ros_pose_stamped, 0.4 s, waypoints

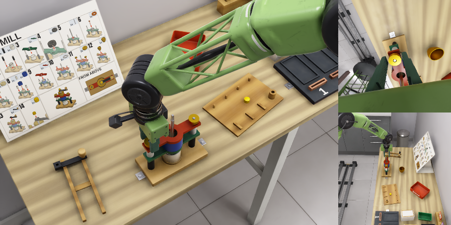R 928 173 136, 0 0 -100, 88 -48 0, 36. Base. Camera 576 704 1099, 30 -53 -79, -87 -50 1
pose: {position: {x: 0.9276, y: 0.1733, z: 0.1359}, orientation: {x: 0.859, y: 0.512, z: 0.000, w: 0.002}}
gripper: {position: 0.0363}
base: {forward: 0.0000, left: 0.0000, turn_left: 0.000}

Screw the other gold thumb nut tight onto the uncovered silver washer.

pose: {position: {x: 0.9281, y: 0.1726, z: 0.1356}, orientation: {x: 0.650, y: 0.760, z: 0.000, w: 0.002}}
base: {forward: 0.0001, left: 0.0000, turn_left: 0.000}
